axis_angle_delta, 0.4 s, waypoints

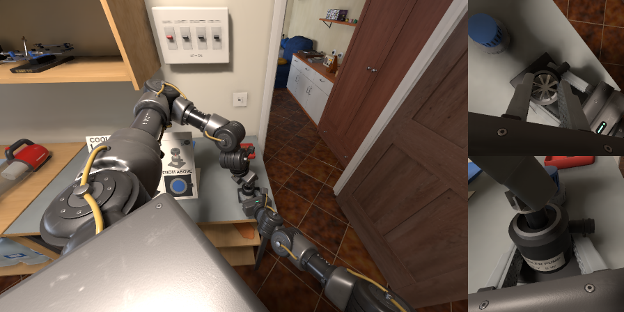R 475 342 23, 41 83 -37, 90 -45 0, 57. L 476 345 101, 42 -1 -91, -4 -100 0, 30. Base. Head 46 42. Camera 108 60 664, 52 53 -67, 71 -70 0

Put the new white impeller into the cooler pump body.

right position: 0.0 0.0 0.0; rotation: -0.27 0.29 0.92 0.2; gripper: 4.7
left position: 0.0 0.0 -2.2; rotation: -0.78 0.59 0.22 0.5; gripper: 2.5
base: 0.0 0.0 0.0
head: -0.1 0.0
